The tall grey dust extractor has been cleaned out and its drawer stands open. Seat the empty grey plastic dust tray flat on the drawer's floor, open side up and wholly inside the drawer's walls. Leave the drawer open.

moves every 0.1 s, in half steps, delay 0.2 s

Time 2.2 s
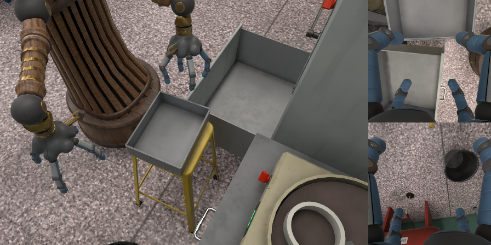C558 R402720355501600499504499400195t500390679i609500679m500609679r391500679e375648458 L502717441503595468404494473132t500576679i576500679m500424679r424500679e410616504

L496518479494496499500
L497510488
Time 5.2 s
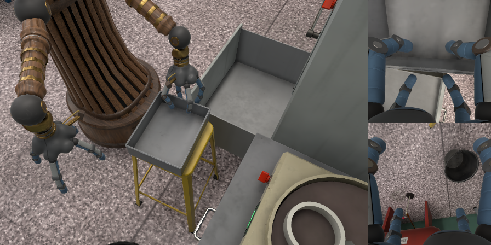C558 R402720355501600499504499400195t500390679i609500679m500609679r391500679e375648457 L500744430504594465405493470088t500553679i555500679m500445679r445500679e426627514

Lt500494500i495500500m500505500r505500500
Lt500494500i495500500m500505500r505500500
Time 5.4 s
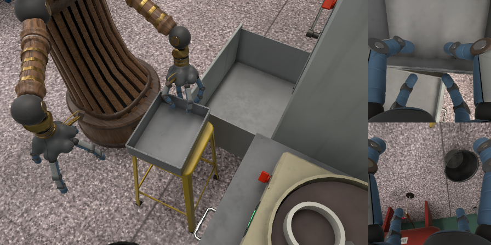C558 R402720355501600499504499400195t500390679i609500679m500609679r391500679e375648458 L500744431504594465405493470081t500549679i552500679m500448679r448500679e426627514

Lt500494500i495500500m500505500r505500500
Lt500494500i495500500m500505500r505500500
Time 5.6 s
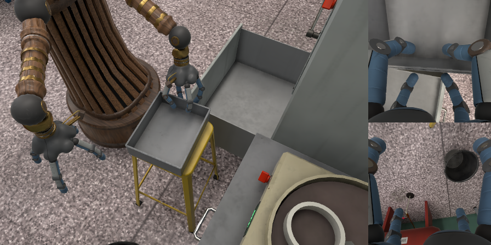C558 R402720355501600499504499400195t500390679i609500679m500609679r391500679e375648458 L500744431504593465405493470075t500545679i549500679m500451679r451500679e426627514

Lt500494500i495500500m500505500r505500500
Lt500494500i495500500m500505500r505500500
